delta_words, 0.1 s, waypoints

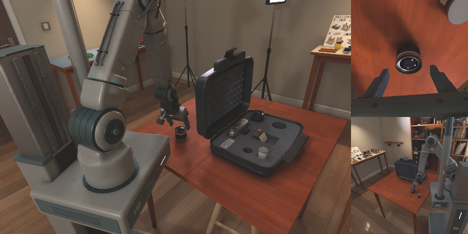R -19 527 858, 20 91 37, -88 -1 48, 76. Base. Camera 1342, -3 49 87, 100 7 0

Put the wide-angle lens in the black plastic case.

R right 2 down 30 away 4 B500500500
